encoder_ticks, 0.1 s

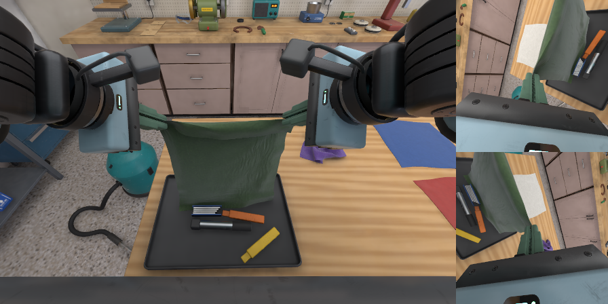R joints 119 42 -67 138 74 -94 4, 420 -112 1162, 63 23 -74, 77 -9 63, 2. L joints 117 45 -65 139 74 -92 1, 417 124 1156, 62 -25 -74, -78 -8 -62, 3. Torso joints 447. Base. Head 0 49. Camera 168 0 1358, 66 0 -75, 0 -100 0
3406,2529,1285,3615,2887,983,2089,2,3376,2565,1309,3632,2889,996,2061,3,447,0,0,2048,2047,2602

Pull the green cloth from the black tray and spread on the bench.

3420,2529,1297,3620,2881,979,2092,0,3388,2569,1324,3639,2884,997,2064,6,447,0,0,2048,2048,2601
